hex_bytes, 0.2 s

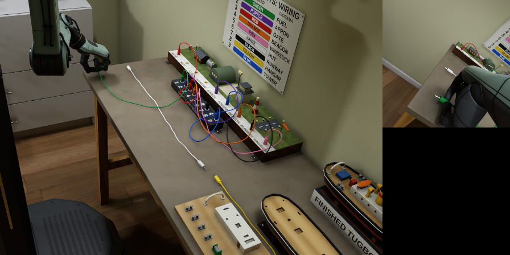R -290 897 1496, 3 100 2, 89 -4 45, 0, tips 22 44 127, 25 67 130, 8 52 79, -13 49 71. Base. Camera 916, 6 60 79, 99 -10 0

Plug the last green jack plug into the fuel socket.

7C188C6447EF79776BFF38008008008008008008018027ED8008037E7800800800
